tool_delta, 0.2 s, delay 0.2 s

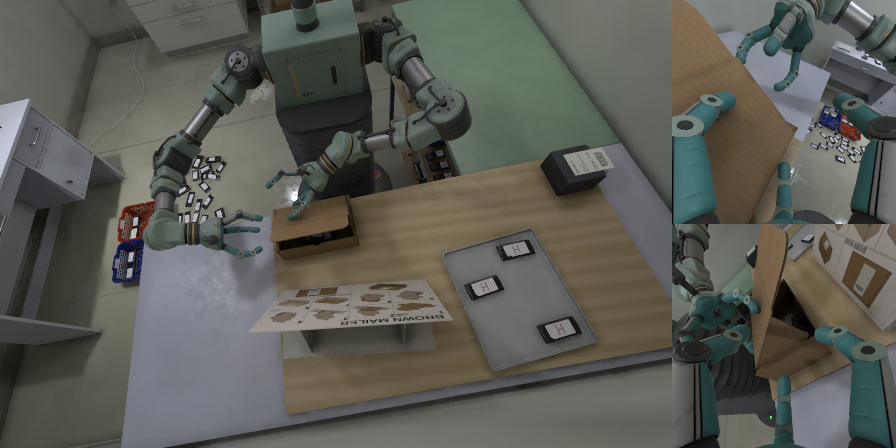R -333 792 358, 89 42 15, -32 83 -45, 81, tips 0 -51 147, 41 24 147, -41 24 147. L -254 800 459, -80 37 -47, -59 -64 49, 120, tips 0 68 146, 60 -32 146, -59 -34 147. Base. Camera 1785, -12 90 42, 99 13 0

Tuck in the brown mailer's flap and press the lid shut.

R525503481461497511548t500479500i522513499m478512500 L506486505500486477501t500501500i498495500m499499500 B500500500
